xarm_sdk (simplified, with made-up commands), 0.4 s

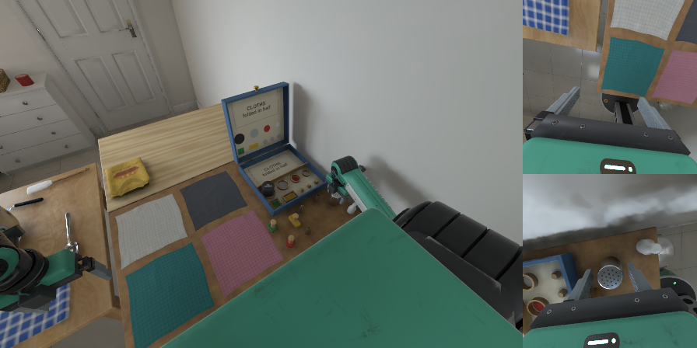R 393 -601 833, 0 -18 -98, -100 0 0, 65. L 418 254 1076, 1 0 -100, 1 -100 0, 110. Base. Head -31 49. Camera 120 -42 1577, 56 -34 -75, -52 -85 0
right.set_servo_cartesian([393.1, -601.4, 833.2, 180.0, -10.1, -90.2])
right.set_gripper_position(505)
left.set_servo_cartesian([418.3, 253.6, 1075.6, 179.9, -0.3, 0.3])
left.set_gripper_position(850)
base.move(0.0, 0.0, 0.0)
head.move(-31.4, 48.6)

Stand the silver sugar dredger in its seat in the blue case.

right.set_servo_cartesian([393.1, -601.2, 828.7, 180.1, -10.0, -90.2])
left.set_servo_cartesian([418.4, 253.9, 1075.5, 179.8, -0.3, 0.3])
